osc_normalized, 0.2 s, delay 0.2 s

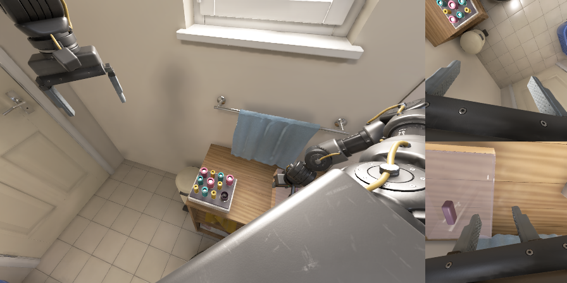R 258 -484 150, 19 -11 -98, 50 87 0, 51. L 556 64 625, 0 0 -100, 0 100 0, 110. Base. Camera 119 -37 866, 58 -31 -76, -47 -88 0

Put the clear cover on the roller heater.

[-0.079, -0.180, -0.032, 0.018, 0.013, -0.146, 0.08, 0.000, 0.000, 0.000, 0.000, 0.000, 0.000, -1.00, 0.000, 0.000, 0.000]
